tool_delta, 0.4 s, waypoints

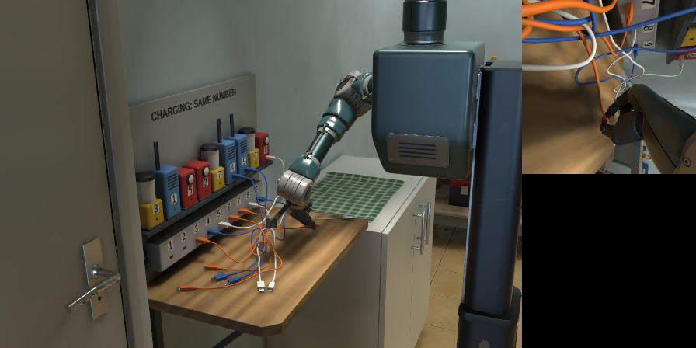R 118 596 1453, 57 75 32, -50 1 87, 0, tips 15 37 124, 17 58 126, 7 44 66, -10 40 58, -21 40 53. Base. Camera 625, -1 29 96, 100 3 0

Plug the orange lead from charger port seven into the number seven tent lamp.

R474485444491525476501t502511496i501486495m500501498r499501499l500501499 B500500500
